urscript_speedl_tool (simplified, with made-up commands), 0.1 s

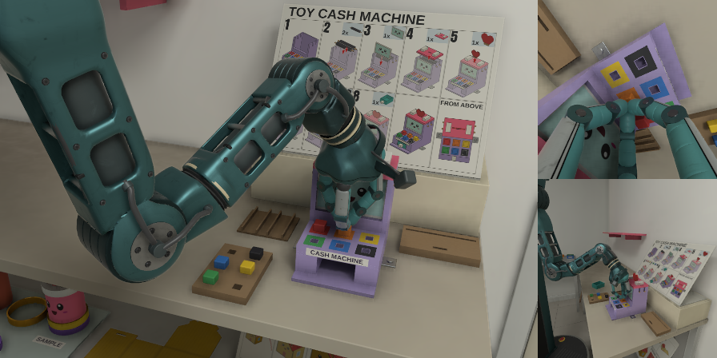R 127 376 683, 6 98 21, -97 11 -20, 0, tips 0 -8 151, 7 4 151, -8 4 151. Base. Camera 456, 1 42 91, 100 -3 0

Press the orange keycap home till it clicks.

speedl(in_tool([0.012, 0.005, 0.049, 0.00, 0.00, 0.00]), a=5)
rq_move(255)
set_thumb([0.000, 0.012, 0.000])
set_index([-0.014, -0.008, -0.008])
set_middle([0.012, -0.013, -0.002])
set_base([0.000, 0.000, 0.00])
